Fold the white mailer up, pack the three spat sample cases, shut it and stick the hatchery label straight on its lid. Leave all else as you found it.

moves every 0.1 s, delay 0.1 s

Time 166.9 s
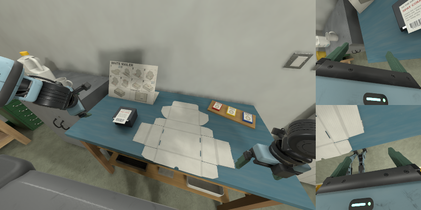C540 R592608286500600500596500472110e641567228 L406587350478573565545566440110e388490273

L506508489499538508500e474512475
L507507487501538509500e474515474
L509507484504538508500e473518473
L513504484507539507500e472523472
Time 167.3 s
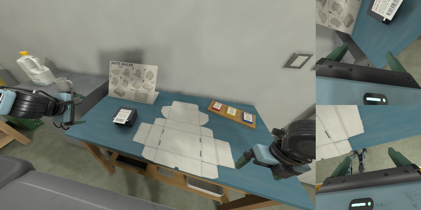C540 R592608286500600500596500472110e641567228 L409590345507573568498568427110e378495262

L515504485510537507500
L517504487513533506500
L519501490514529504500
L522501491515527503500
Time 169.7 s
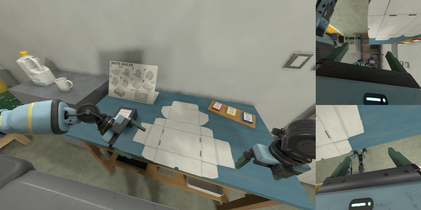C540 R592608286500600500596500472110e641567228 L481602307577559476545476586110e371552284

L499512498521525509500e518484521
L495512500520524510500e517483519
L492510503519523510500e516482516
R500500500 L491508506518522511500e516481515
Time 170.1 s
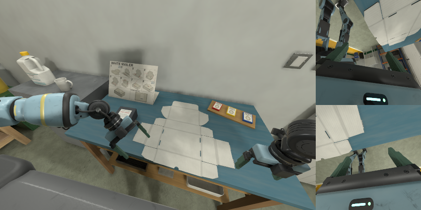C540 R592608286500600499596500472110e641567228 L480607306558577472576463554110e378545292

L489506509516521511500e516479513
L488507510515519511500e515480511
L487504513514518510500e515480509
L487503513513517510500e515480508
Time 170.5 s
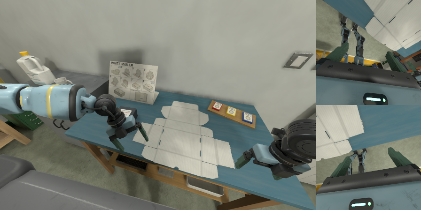C540 R592608286500600500596500472110e641567228 L475610310536590477593468519110e385537298

L487500514512515510500e513482506
L487499513510514510500e511485505
L487498513509512510500e511484504
L488498513509511509500e510485503
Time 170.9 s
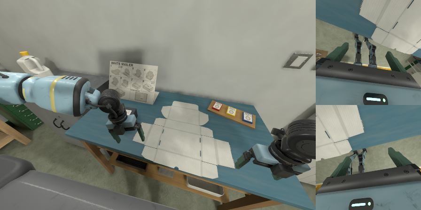C540 R592608286500600500596500472110e641567228 L469610316518597486598481493110e390529301

L490497512508510507500e507486501
L490497510506508507500e506489501
L491496510505506506500e507490501
L493498508504505505500e506492501
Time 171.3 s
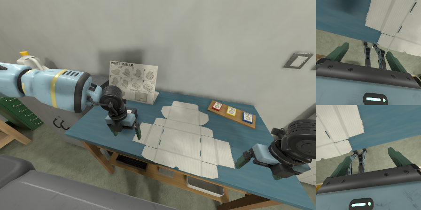C540 R592608286500600500596500472110e641567228 L464609321506600495597493478110e393523301

L495497507504505504500
L496497504503503503500
L498499502501502502500
hold
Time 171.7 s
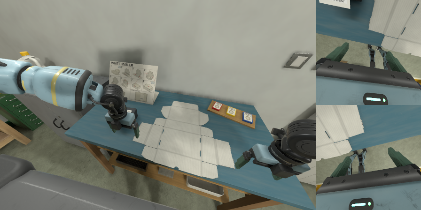C540 R592608286500600500596500472110e641567228 L462608324500600500596500473110e395521302

L500500501500500500500
hold
hold
R487517503501499500460 L512517496500500500460e509513510
R475534507501499500460 L525534492500500500460e523523520
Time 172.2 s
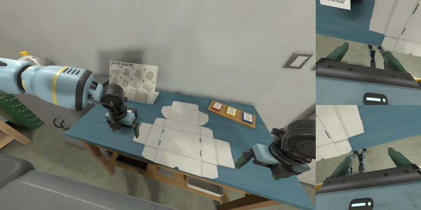C540 R592608286500600500596500472110e641567228 L462608324500600500596500472110e395521302

R469543509500499500460 L531543490500500500460
R472537509500500500460 L530537492501500500460
R482523504500500500460 L518524494500500500460
R494507501500500500460 L506507498500499499460
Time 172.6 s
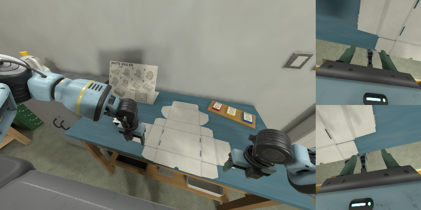C541 R580624289500600500596500473066e635578235 L474624320500600500596500472065e407530310

R499501499500500500460 L500499499500499499460
R500501499500500500463 L499500499500500500465
R500500500
hold
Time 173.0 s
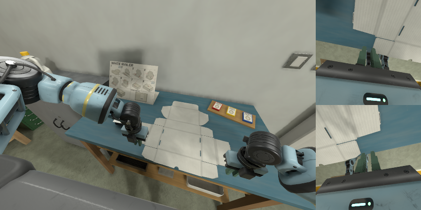C540 R579626290500600500596500472008e634580236 L475625320500600500596500473007e409532312

hold
R500500500
hold
R500503501 L500503501
R500515508500499500500 L499517501
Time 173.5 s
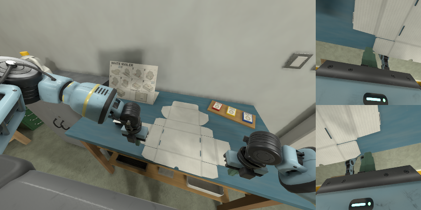C540 R579625290500600500596500472000e634579236 L475626320500600500596500472000e409532312

R499527515 L499531501500499500500e500527504
R498527512 L500530501e500528503
R498519505 L501520501
R498511501 L502511501
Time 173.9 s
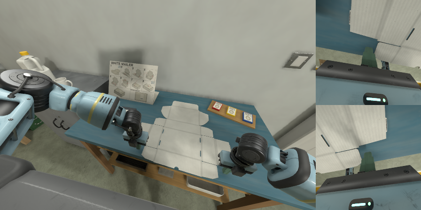C541 R578635294500600500596500473000e632583238 L475636320500600500596500473000e410540313

R499510499 L501510498
R499508501 L501508500
R499508500 L501508500
R499509500
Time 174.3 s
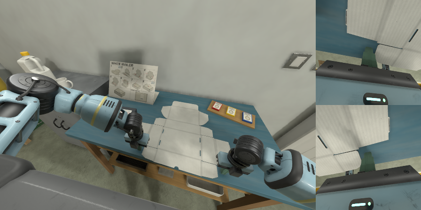C540 R578638295500600500596500473000e631585239 L476640321500600500596500473000e411543314

hold
hold
R492506503 L508504498
R486503504 L514503496
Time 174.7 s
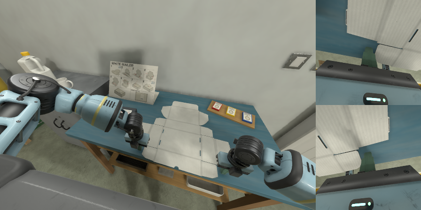C540 R578638295501600501596499473000e631585239 L476640321500600501596501473000e411543314

R483502505500499502500 L516503496
R488502504 L511502497
R494500502 L507500498
R496497501 L506497498
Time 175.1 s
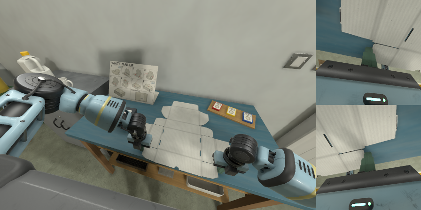C540 R574638296501600500596499473000e629587241 L479640320499600501596501474000e415543315

R496493501 L506493498
R494488502 L506488498
R492484502 L508484497
R490482503 L510482497
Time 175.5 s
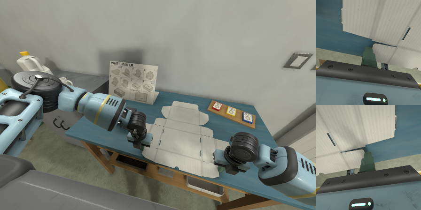C540 R574634296501600500596499473000e628586242 L480636319499600501596502473000e414542315

R487481504 L514481496
R487483504 L513483496
R503493499 L497493500e493493498
R520506494e515491482 L480506505
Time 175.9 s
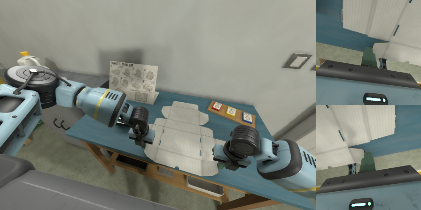C540 R570627297501600500596499473000e627585246 L483629319499600501596501473000e415538315

R521519493 L479519506
R509526497 L491526503
R498524499 L501524499
R494512502 L507512499
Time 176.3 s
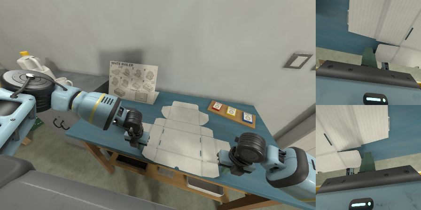C540 R577635295500600500596500474000e631584239 L476637320500600500596500473000e411540313

R491502503 L510502498
R490497503 L510497496
R490489503 L510489497
R489482503 L511482497
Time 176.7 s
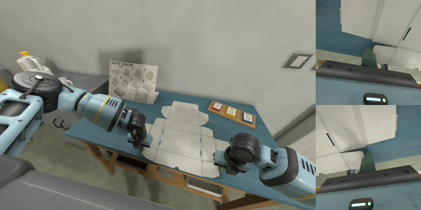C540 R573635296500600500596500473000e629586241 L480637319500600500596500473000e414542314

R485480504 L515479496
R481480506 L519479494
R477483507e489498523 L523483493
R474486508e489492526 L527486492
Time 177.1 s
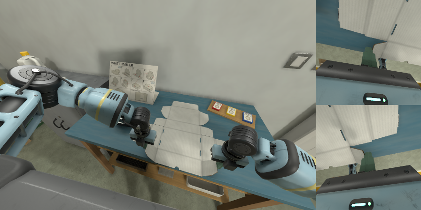C540 R568626297500600500596500473000e626585247 L486628318500600500596501473000e416538315

R472491509e487492528 L528491492
R471493510e487490526 L530492492500500498500
R475500507502500506500e493496511 L525500492498500493500
R479504506504500512500e501503495 L521504494497500488500
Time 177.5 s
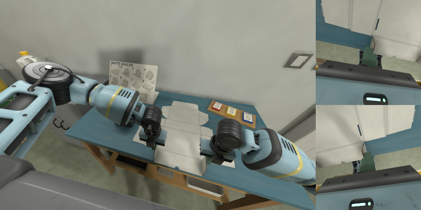C541 R555623301499600501596501474000e621582258 L498625314502600500596498473000e426536317

R479512505503500513500 L520512493496500488500
R477516506503500511500 L523515493497500489500
R479520506503500509500 L521519495497500491500
R483521504502500508500 L516521496498499493500
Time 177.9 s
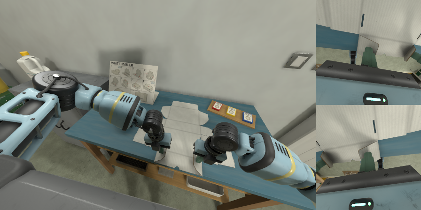C540 R546628303482598505595519474000e620585256 L507630311518598495595481473000e426543317

R489519503501500505500 L511519497499500495500e505514501
R493514502501500503500 L507515497499500497500e504509500
R496508501 L504508499500500498500e502505500
R499501500 L501501500
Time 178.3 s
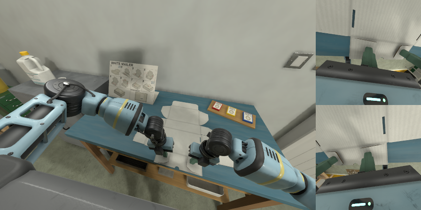C540 R542635305476597507593525475000e618590255 L511637310524597493593475474000e428549318

R503491498499500498500 L496491501500500503500
R509479497498500495500 L490479502501500506500
R516470496498500492500 L484469504502500507500
R523468495497500491500 L478468507502500509500
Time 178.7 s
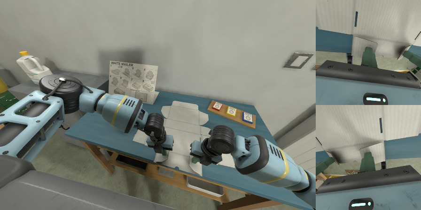C540 R545629304480598506594521474000e618588256 L508631311520598495594480474000e428546317

R535472497497500489500 L469472515503500511500
R546478500496500488500 L461478523503500512500e484475495
R550487508497500490500e517478493 L462487533503500510500e483483495
R549495517498500494500 L468496541502500507500e485494496
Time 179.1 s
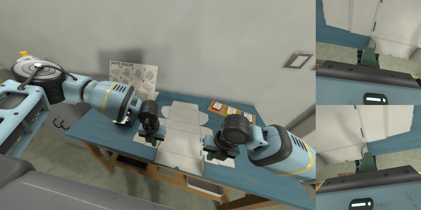C540 R560618303496600502596505474000e623580257 L494619318505600499596495474000e422535316

R543503527499500497500 L478504546e491504498
R537509535 L487509549e499510501
R532510542 L495510552e508511503
R528512545 L500512552
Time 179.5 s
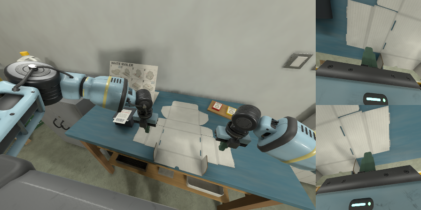C540 R578620316499600500596500474000e627574255 L486621338500600500596500474000e418535315

R525511547501500499500 L504510552
R523511547 L506511551
R521510545 L507511548
R520509542 L506510546
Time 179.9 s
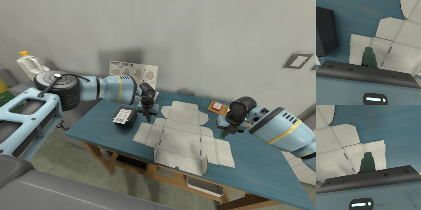C540 R588624335500600499596500474000e621574263 L487626360500600499596500474000e427543317

R514506529 L505507532e524521500
R505503513
R500500503 L500501502
hold
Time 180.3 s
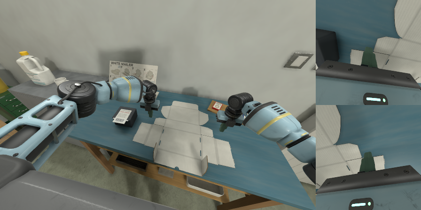C541 R593626344499600499597500474000e614573270 L489628371500600500596500474000e437551318

L500501500
R499510502 L501510500
R499521503 L501521500
R498524503 L502524499
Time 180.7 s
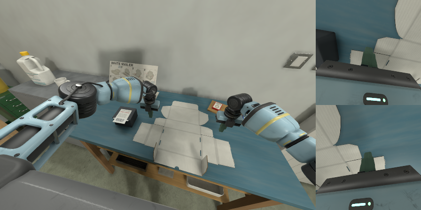C540 R592629345500600500597500474000e614573270 L489631371500600500596500474000e437551318

R498519502501500500500 L503519500
R497514501 L503514499
R497512500e498502501 L503512499
R493508502 L507508498
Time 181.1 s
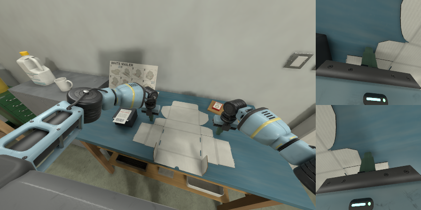C540 R591637346500600500597500474000e611577271 L490639371500600500596500474000e440557317

R489503503 L511504497
R488502504 L513503496
R492502503 L512503496
R495500502 L507501498
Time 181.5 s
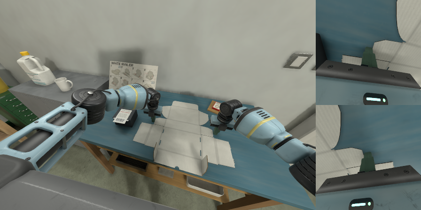C540 R588637347500600500596500474000e609577272 L493639370499600501597501474000e443558317

R497498501 L504499498
R497494501 L504495499
R496490501 L504490499
R494485502 L506485498
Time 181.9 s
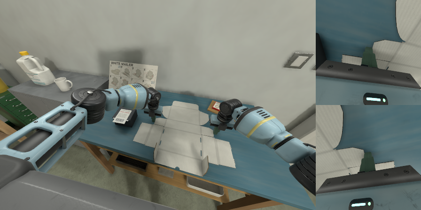C541 R588636347501600500596499474000e609577272 L493638369499600500596501474000e443557317

R492482502 L508482497
R488481504 L512481496
R485481504 L515481496
R497489501 L503489499
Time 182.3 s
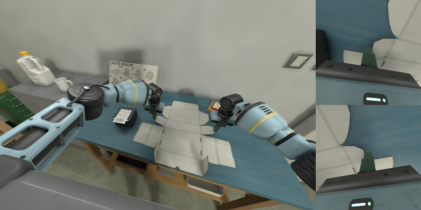C540 R586629348501600500596499473000e609574274 L495631369499600501597502474000e443553318

R517502495 L484500504
R524516493 L477515507
R513524496 L487524504
R501525499 L499525500
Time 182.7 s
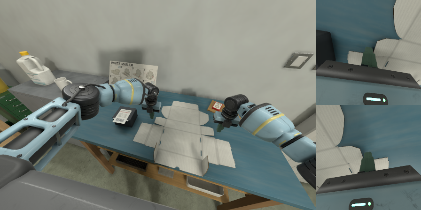C540 R591631346500600500597500474000e612574271 L490633370500600500596500474000e439553318

R495515502 L506516499
R491504503 L509505498
R489498503 L510498497
R490491503e497493505 L510490497
